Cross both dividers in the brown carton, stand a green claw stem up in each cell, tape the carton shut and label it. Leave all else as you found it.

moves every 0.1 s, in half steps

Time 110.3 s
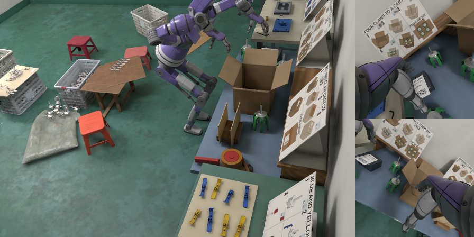C542 R534761679500600500592500460096t515488623i521606624m504606625r487607622e438731685 L601775736500600500408500540096t515512623i521394624m504394625r487393622e592746819

hold
R500494500e500502494 L500494500e502508496
R498482500e502500484 L498480500e506516488
R498466500e504490478 L498464500e506514482
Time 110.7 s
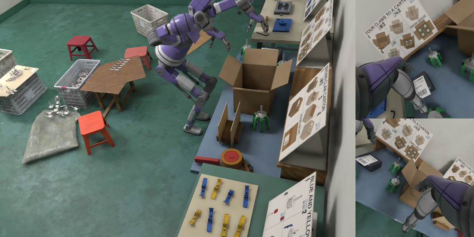C542 R533759679500600500592500460096t515488623i521606624m504606625r487607622e438731684 L601772737500600500408500540096t515512623i521394624m504394625r487393622e592747818

R498452500e506478480 L498452500500500498500e502504480
R500446500e506470486 L500446500e498498478
R500456502e504470490 L500456500500500500500e496492484
R500460500e502468492 L500462500e496488486
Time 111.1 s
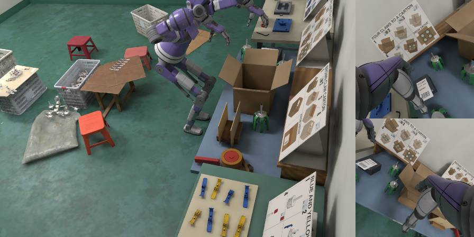C542 R533749679500600500592500460096t515488623i521606624m504606625r487607622e440725681 L601762737501600500408501540096t515512623i521394624m504394625r487393622e592747814

R502460500e502468492 L502462500e496488488
R502460500e502466492 L502460500e494486486
R502462500e502468492 L500464500e494490484
R502466498e502470492 L500466498e494496482
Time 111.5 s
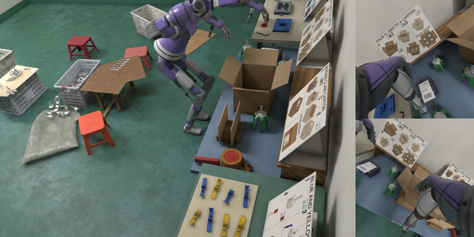C542 R533741679500600500592500460096t515488623i521606624m504606625r487607622e441718679 L601754737501600500408501540096t515512623i521394624m504394625r487393622e591744811

R502478498e502480488 L500480498e494506480
Re502494490 L502496500e496514486
Le498512490
hold
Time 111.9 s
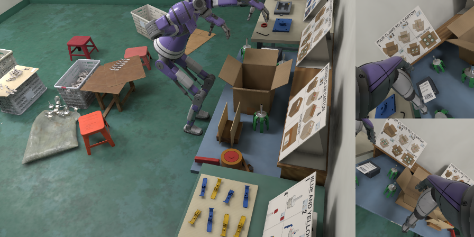C542 R534739679500600500592500460096t515488623i521606624m504606625r487607622e441716677 L601752736500600500408500540096t515512623i521394624m504394625r487393622e590746808

L500496500500500500500
hold
R500500500
L500500500 B500498500
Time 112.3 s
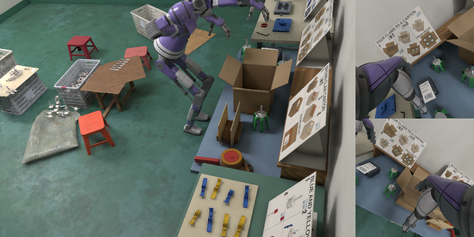C542 R534738679500600500592500460096t515488623i521606624m504606625r487607622e441716678 L601752736500600500408500540096t515512623i521394624m504394625r487393622e590746808

B500495500
B501491501
B501488501
B501485501
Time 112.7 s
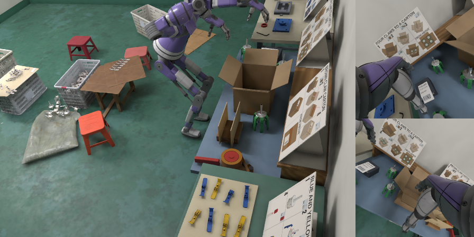C542 R533738675500600500592500460096t515488623i521606624m504606625r487607622e440716675 L600752733500600500408500540096t515512623i521394624m504394625r487393622e589746805

B501482501
B501480501
B501477502
B501475502
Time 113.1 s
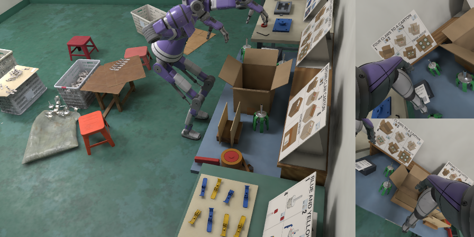C542 R530738669500600500592500461096t515488623i521606624m504606625r487607622e438716667 L598752727500600500408500539096t515512623i521394624m504394625r487393622e586746798

B502472502
B502470502
B502468502
B502466502
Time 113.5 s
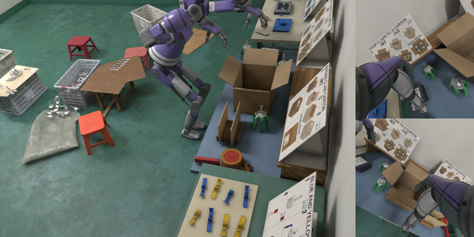C542 R526738656500600500592500461096t515488623i521606624m504606625r487607622e434716655 L593752714500600500408500539096t515512623i521394624m504394625r487393622e582746787

B502464502
B502463502
B502462503
B502461503
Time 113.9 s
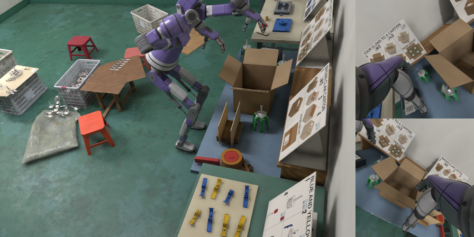C542 R522738641500600500592500462096t515488623i521606624m504606625r487607622e430716640 L588752700500600500408500538096t515512623i521394624m504394625r487393622e577746773

B502460503
B502459503
B503459503
B503459502
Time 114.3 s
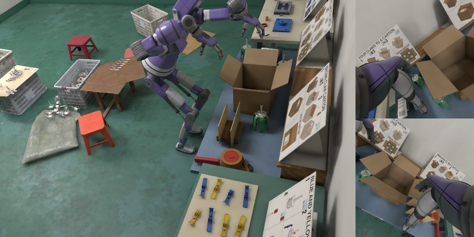C542 R517738626500600500593500463096t515488623i521606624m504606625r487607622e425716624 L583752685500600500407500537096t515512623i521394624m504394625r487393622e571746758

B502458502
B502459503
B502459503
B502461503
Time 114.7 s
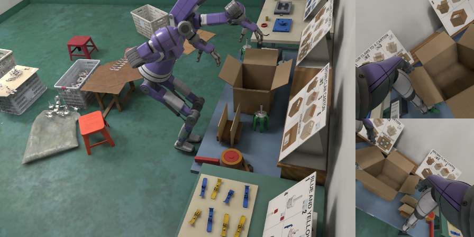C542 R513738612500600500593500463096t515488623i521606624m504606625r487607622e421716607 L578752671500600500407500537096t515512623i521394624m504394625r487393622e565746742

B502462502
B503464502
B502465502
B502466503
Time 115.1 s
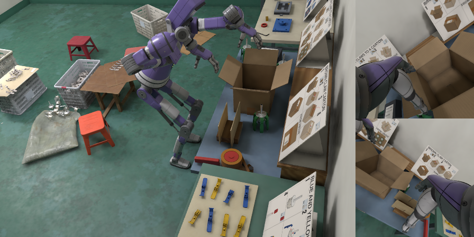C542 R509738597500600500593500464096t515488623i521606624m504606625r487607622e417716592 L574752658500600500407500536096t515512623i521394624m504394625r487393622e560746728

B502467503
B502469502
B502472502
B501475501
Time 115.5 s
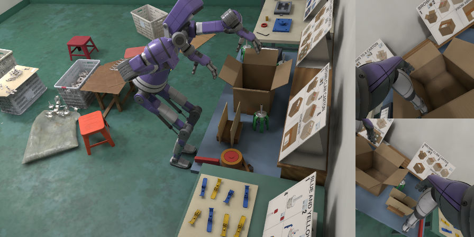C542 R505738584500600500594500465096t515488623i521606624m504606625r487607622e413716579 L570752645500600500406500535096t515512623i521394624m504394625r487393622e556746716

B501477501
B501480501
B501482502
B501485501
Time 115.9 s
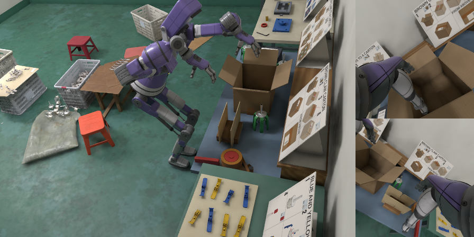C542 R503738576500600500594500465096t515488623i521606624m504606625r487607622e411716571 L568752637500600500406500535096t515512623i521394624m504394625r487393622e553746709

B501488501
B501491501
B500494501
hold
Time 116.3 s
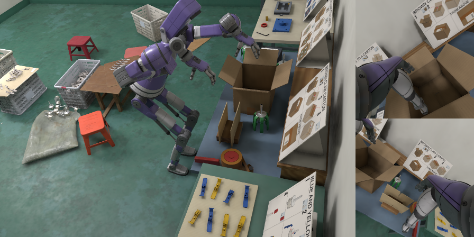C542 R503738573500600500594500465096t515488623i521606624m504606625r487607622e410716567 L567752634500600500406500535096t515512623i521394624m504394625r487393622e552746705

hold
hold
hold
hold
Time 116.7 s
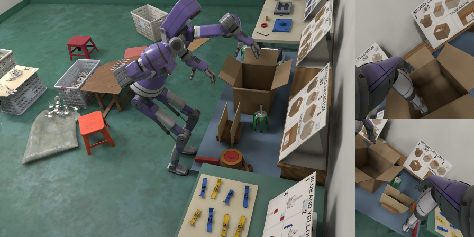C542 R502738573500600500594500465096t515488623i521606624m504606625r487607622e410716567 L567752634500600500406500535096t515512623i521394624m504394625r487393622e552746705

hold
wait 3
Ri501500500r500487501
Ri502500500m501500500r500460494
Rm502500500r502439468
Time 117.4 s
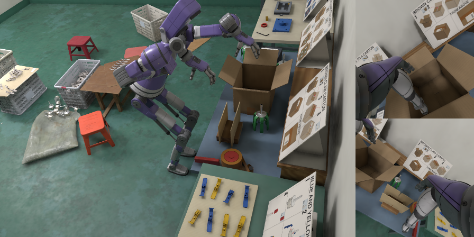C542 R502738573500600500594500465096t515488623i522605624m504606625r487591622e410716567 L567752634500600500406500535096t515512623i521394624m504394625r487393622e552746705

Ri502500500m502500500r503448451
Rr503475452
hold
Rr500501491
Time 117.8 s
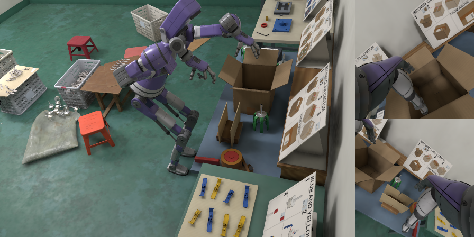C542 R502738573500600500594500465096t515488623i524605624m506606625r490540569e410716567 L567752634500600500406500535096t515512623i521394624m504394625r487393622e552746705

Rt500501500i500497501m500499500r500500497
R506516498t500506501i500490501m500493500
R516536498t500511501i500486501m500488500
R528564496t500515501i500488500m500488500
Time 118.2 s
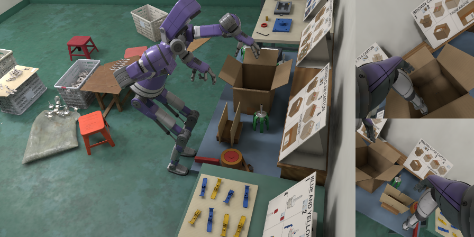C542 R504742573500600500594500465089t515494624i524595626m506600625r490540566e411717566 L567752634500600500406500535096t515512623i521394624m504394625r487393622e552746705

R536586492t500513501i500490500m500488500
R542598492500498500500t500512500i500489500m500488500
R544602492t500513500i500489500m500488500
R544602492t500511500i500489500m500488500
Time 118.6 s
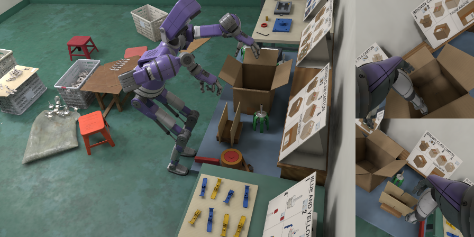C542 R511758572500600500594500466062t515508625i524584626m506586625r490540566e416721562 L567752634500600500406500535096t515512623i521394624m504394625r487393622e552746705

R544602492t500511500i500488500m500488500
R544602492t500509500i500490500m500488500
R544598492500498498500t500509500m500495500
R538582492t500503500i500497500m500495500
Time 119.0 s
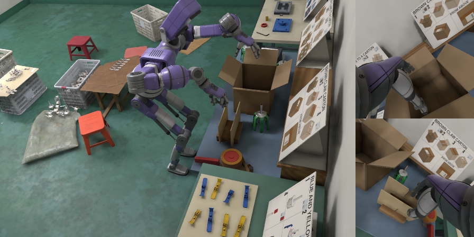C542 R521782570499600500594501467033t515522625i524569626m506571625r490540566e426722559 L567752634500600500406500535096t515512623i521394624m504394625r487393622e552746705

R528562494t500503500
R516534498t500504499i500497499m500496499
Rt500502500i500500499m500499500
R502502500
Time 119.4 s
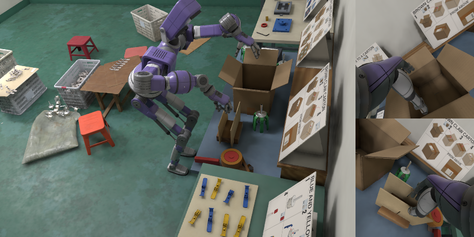C542 R525791569500600500594500467026t515526624i524567625m506568625r490540566e432722557 L567752634500600500406500535096t515512623i521394624m504394625r487393622e552746705

R500500498i500501500
Rt500501500i500501501m500499500
R498510500t500502500i500501501
R498524502500502500500t501511497i499497499m500495498r500500499
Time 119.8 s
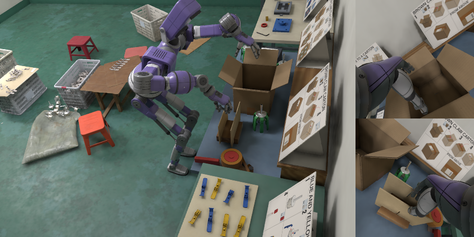C542 R525791569500600500594500467027t515526625i524569626m506568625r490540566e432722557 L567752634500600500406500535096t515512623i521394624m504394625r487393622e552746705

R498536502t500502500i500497500m500498500r500500501
R498538502500502500500t500507498i500495499m500497499r500500499
R498538502500502500500t499496501i500502501m500502501r500500501
R498534502i500500501m500501501
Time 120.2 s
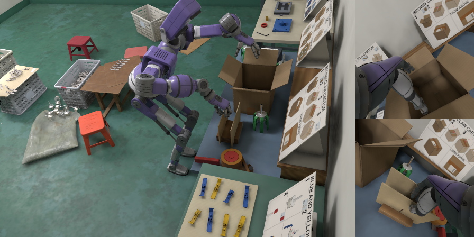C542 R525799570500600500594500465017t515532623i524565625m506565624r490540565e434725556 L567752634500600500406500535096t515512623i521394624m504394625r487393622e552746705

R500522500t500496501m500501501
R500510500i500498500
hold
hold
Rt500504500i500495500m500496500
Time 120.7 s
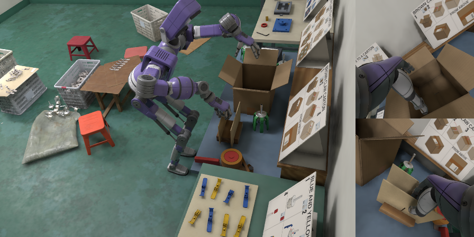C542 R525802570500600500594500465022t515528624i524565626m506566625r490540566e435726556 L567752634500600500406500535096t515512623i521394624m504394625r487393622e552746705

Ri500494500m500495500
Rt500504500i500494500m500495500
Rt500504500i500493500m500495500
Rt500504500i500494500m500495500
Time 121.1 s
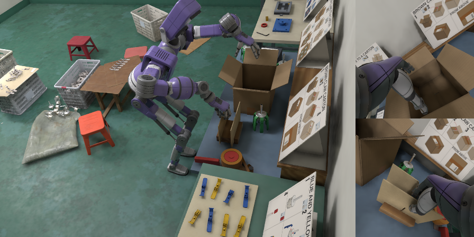C542 R524802570500600500594500465011t515533624i524558626m506560626r490540566e434726556 L567752634500600500406500535096t515512623i521394624m504394625r487393622e552746705

Rt500504500i500493499m500495499
Rt500504500i500494499m500494499
Rt500504500m500495500
Rt500499500i500499500m500496500
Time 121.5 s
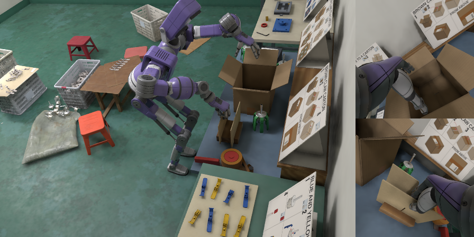C542 R524802570500600500594500465001t515536625i524552626m506553625r490540566e434726556 L567752634500600500406500535096t515512623i521394624m504394625r487393622e552746705

Rt500503499i499498499m500501500
Rt501510497i498495498m500498498r500500498
Rt501517494i498493497m500496497r500500497
Rt502517494i498491497m500494497
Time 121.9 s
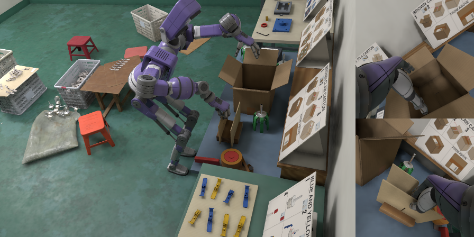C542 R524802570500600500594500465000t515538624i524552625m506553624r490540564e434726556 L567752634500600500406500535096t515512623i521394624m504394625r487393622e552746705

Rm500493497r500500497
Ri498490496r500500497
Rm499494497
Rt501516494i497491496r500500497
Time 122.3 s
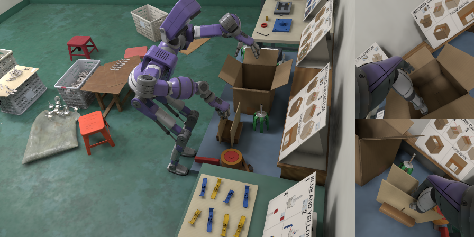C542 R524802570500600500594500465000t516538624i525551625m507552624r490540561e434726556 L567752634500600500406500535096t515512623i521394624m504394625r487393622e552746705

R500494500
R500474500r500501497
R500452500500498500500
R500432502500490500500
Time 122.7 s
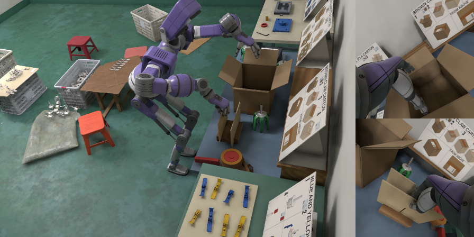C542 R524795570500600500594500466000t515538624i524551625m506552624r490541558e433724556 L567752634500600500406500535096t515512623i521394624m504394625r487393622e552746705

R500416500500482500500r500501498
R500402500500474502500
R500396498500466502500
R502398500500462500500
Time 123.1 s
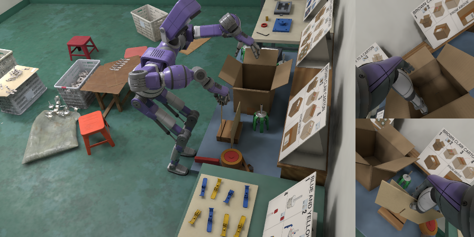C542 R524775570500600500599500486000t515538624i524551625m506552624r490542556e427720559 L567752634500600500406500535096t515512623i521394624m504394625r487393622e552746705

R502414500500462500500
R506436498500462500500
R512462496500462500500
R516482494500460500500
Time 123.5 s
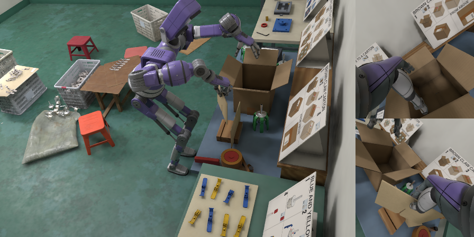C542 R526763569500600500599500514000t515538624i524551625m506552624r490542556e428720559 L567752634500600500406500535096t515512623i521394624m504394625r487393622e552746705

R518494492500460500500
R518502492500462500500
R518502492500462500500
R518502494500462500500
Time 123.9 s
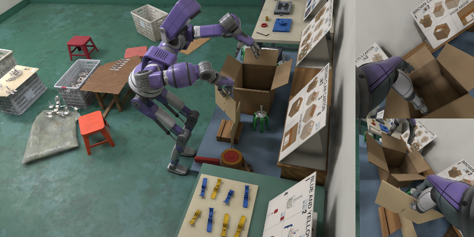C542 R530763568500600500591500541000t515538624i524551625m506552624r490542556e435720558 L567752634500600500406500535096t515512623i521394624m504394625r487393622e552746705

R518502494500460500500
R518502492500460500500
R518502492500462500500
R520502492500462500500
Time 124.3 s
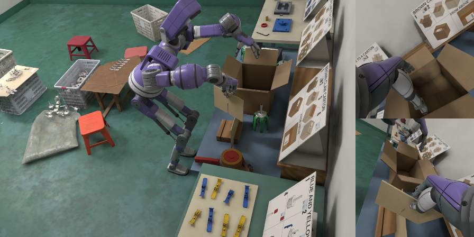C542 R534763566500600500576500564000t515538624i524551625m506552624r490542556e444720558 L567752634500600500406500535096t515512623i521394624m504394625r487393622e552746705

R520502494500462500500
R520502492500460498500
R518502492500462498500
R518500494500462500500
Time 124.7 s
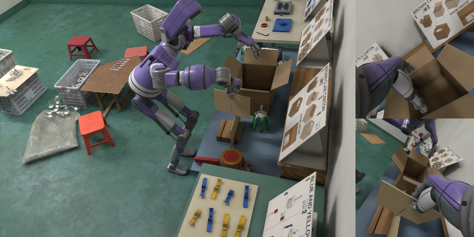C542 R537763565500600501558499581000t515538624i524551625m506552624r490542556e455720559 L567752634500600500406500535096t515512623i521394624m504394625r487393622e552746705

R518500494498462500500e560512509
R516502494498466500500e556514509
R512504494500474500500e544512508
R506500498500486500500e526508504
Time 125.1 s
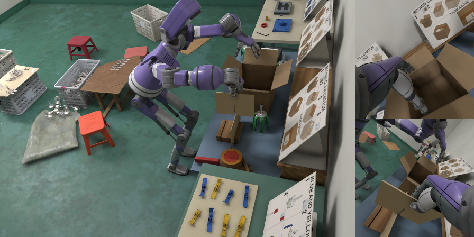C542 R541763564500600500536500593000t515538624i524551625m506552624r490542556e466722561 L567752634500600500406500535096t515512623i521394624m504394625r487393622e552746705

R502500500
R500500500500500500500
R500500500
hold
R500502500
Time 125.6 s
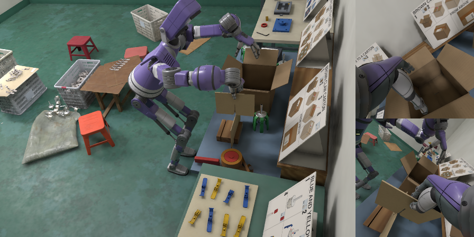C542 R541763564500600500535500594000t515538624i524551625m506552624r490542556e467723561 L567752634500600500406500535096t515512623i521394624m504394625r487393622e552746705

R502512498506504502500
R504526496510506504500e506524494
R504542496506502502500e504532490
R500554498502496500500
